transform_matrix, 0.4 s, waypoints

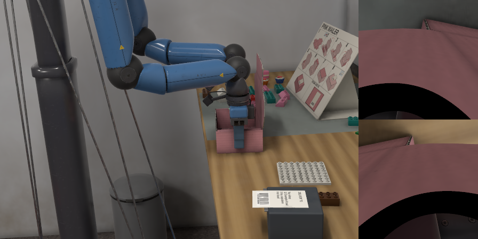R 418 -127 31, 0 0 -100, -7 -100 0, 13. L 436 82 26, 1 0 -100, -7 -100 0, 13. Base. Camera 244 -1560 611, 0 95 -33, 100 -2 -6
right matrix: 0.997 -0.074 0.000 0.418 -0.074 -0.997 -0.001 -0.127 0.000 0.001 -1.000 0.031; gripper: 0.013
left matrix: 0.997 -0.073 0.007 0.436 -0.073 -0.997 0.003 0.082 0.006 -0.004 -1.000 0.026; gripper: 0.013
base: 0.000 0.000 0.000

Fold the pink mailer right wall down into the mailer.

right matrix: 0.997 -0.074 0.001 0.416 -0.074 -0.997 -0.001 -0.126 0.002 0.001 -1.000 0.016; gripper: 0.008
left matrix: 0.997 -0.074 -0.001 0.436 -0.074 -0.997 0.000 0.082 -0.001 0.000 -1.000 0.020; gripper: 0.008
